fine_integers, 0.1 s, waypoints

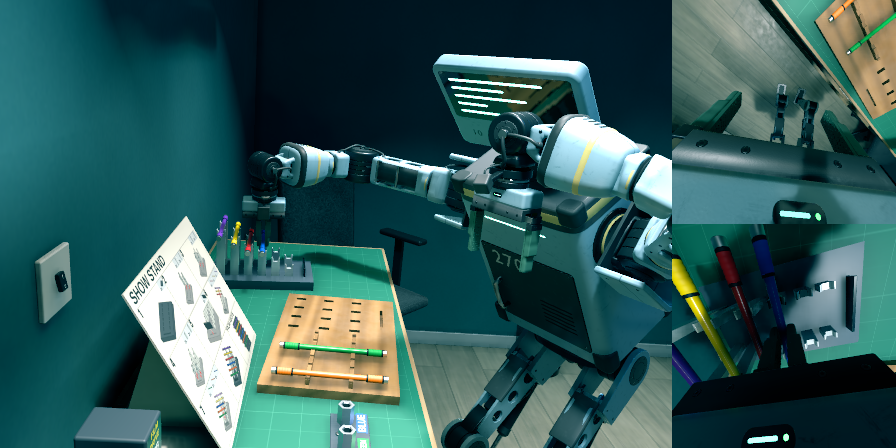R 499 -561 106, -4 -8 -100, -90 44 0, 9. L 398 169 289, 0 0 -100, 0 -100 0, 110. Base. Camera 1175 856 601, -52 -81 -27, -85 52 6
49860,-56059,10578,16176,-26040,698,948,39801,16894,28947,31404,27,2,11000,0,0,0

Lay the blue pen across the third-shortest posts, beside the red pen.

49812,-56081,9566,16208,-26053,684,48,39806,16886,28945,31405,25,0,11000,-34,-34,3
